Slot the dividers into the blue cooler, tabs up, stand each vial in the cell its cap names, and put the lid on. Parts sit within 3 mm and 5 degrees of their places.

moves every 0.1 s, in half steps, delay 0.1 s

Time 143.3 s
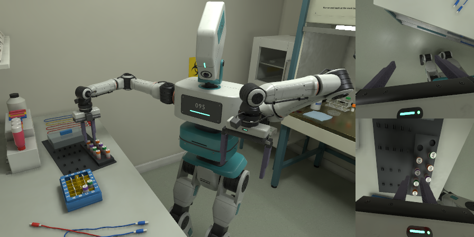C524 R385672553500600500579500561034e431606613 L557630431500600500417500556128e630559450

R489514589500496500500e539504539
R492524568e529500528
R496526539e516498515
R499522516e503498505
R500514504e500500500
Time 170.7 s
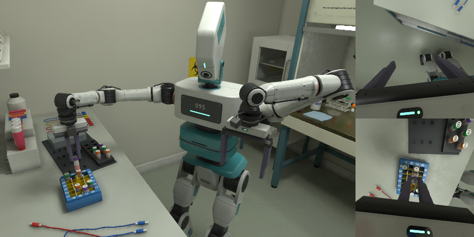C524 R391659484501600501585499553020e413610556 L557630431500600500417500556128e630560450

R488512419
R491516449
R493518477
R497514493498500501500
hold
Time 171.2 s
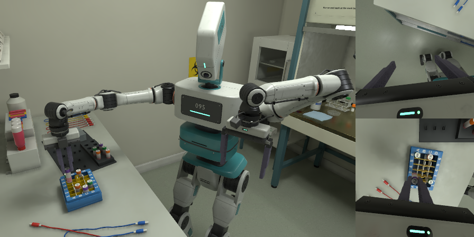C524 R389662469500600501586500551020e418609536 L557630431500600500417500556128e630560450

hold
hold
R500512500
R500524500
R498536501
R498546501
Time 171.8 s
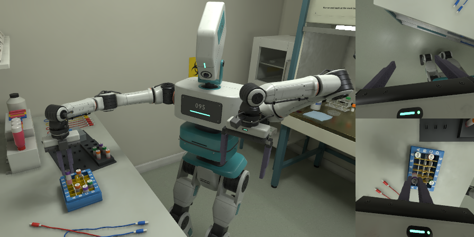C524 R389665469500600500586500551020e418610537 L557630431500600500417500556128e630560450

R500554500
R500556500
R500544500
R502530499500500500510
R500516500500500500508
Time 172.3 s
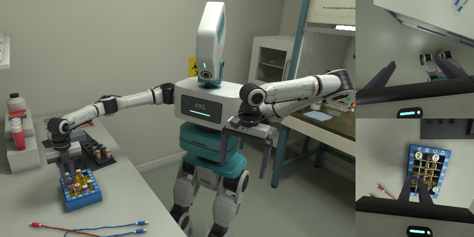C524 R389678469500600500586500551020e418616538 L557630431500600500417500556128e630560450

hold
R500500500
hold
hold
hold
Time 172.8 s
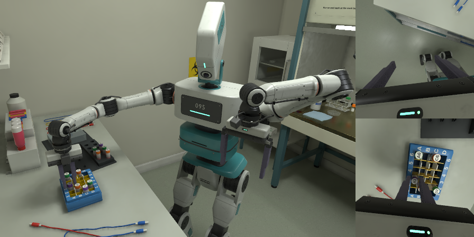C524 R389680469500600500586500551028e418617538 L557630431500600500417500556128e630560450

hold
R500488500
R500476504
R502464523
R503460549500500500506
R505472580500498500500
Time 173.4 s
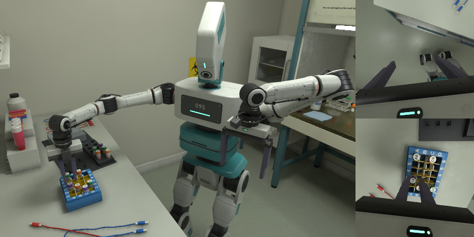C524 R389674472500600500586500551028e417615540 L557630431500600500417500556128e630560450

R509488602500494500500
R508498611501494497500
R509498613501494497500
R509500613502494499500
R509502613502494499500
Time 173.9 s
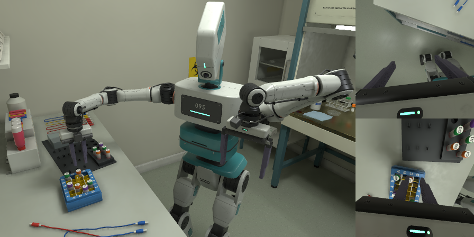C524 R391671500499600500583501555034e413614568 L557630431500600500417500556128e630560450

R508502611501494497500
R509502613501494497500
R508500611501494497500
R508500611502494499500
R508502611502494499500
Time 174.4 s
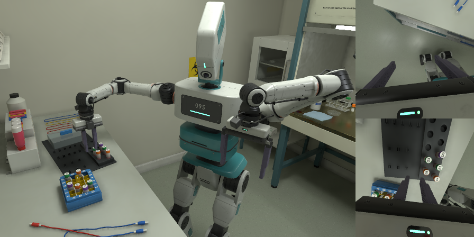C524 R394672531500600500580500560034e421609598 L557630431500600500417500556128e630560450

R509506608499494498500
R508514596
R506522579502498499500
R503526549
R500522524e513498514
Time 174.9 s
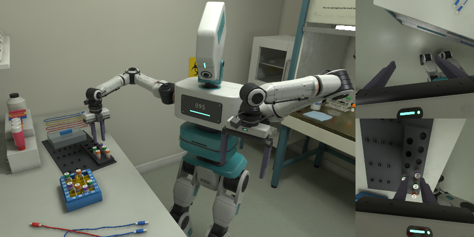C524 R397675556500600500578500563034e436600619 L557630431500600500417500556128e630560450

R500512509e505504506
R501504502
hold
hold
R499508498
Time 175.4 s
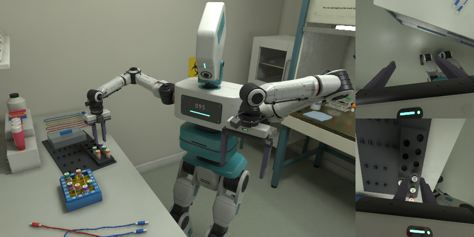C524 R397678558500600500578500563034e437599620 L557630431500600500417500556128e630560450

R499518498500500500496
R500522500
R501518502
R500510500
R500504500
